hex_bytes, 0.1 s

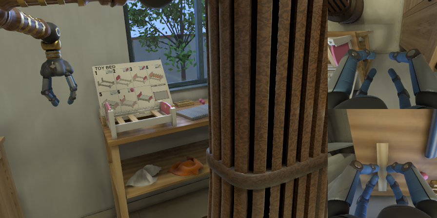R 380 344 1491, 0 100 0, -92 0 39, 32, tips 0 -26 176, 25 4 176, 4 26 176, -24 -5 176. L -458 180 949, 0 100 0, -42 0 -91, 61, tips 0 40 178, 40 0 179, 0 -41 179, -40 0 178. Base. Camera 1144, -2 26 97, 100 8 0

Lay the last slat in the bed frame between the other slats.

7FF8007A7800800800E94800800800800800800800800800800800800800800800800800800B0E800800800800800800800800800800800800800800800
